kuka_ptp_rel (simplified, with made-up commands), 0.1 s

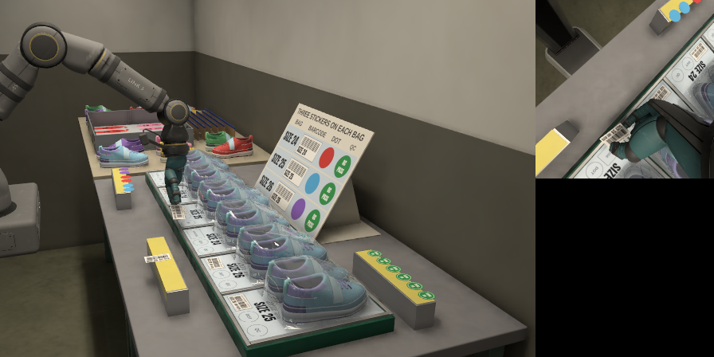R joints 5 33 5 94 -19 55 -76, 482 -83 64, -5 -76 -65, 4 65 -76, 11, tips 12 23 104, 13 56 105, 6 36 62. Torso joints 537. Base. Camera 241 -1269 505, 35 89 -30, 93 -37 1

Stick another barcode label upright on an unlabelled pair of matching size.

PTP_REL {A1 -0.01, A2 0.07, A3 0.00, A4 -0.09, A5 0.00, A6 0.03, A7 0.00}
GRIP(10.5)
SET_index({index_x -0.8, index_y 0.9, index_z 1.0})
SET_base({forward 1.2, left -1.6, turn_left -0.04})
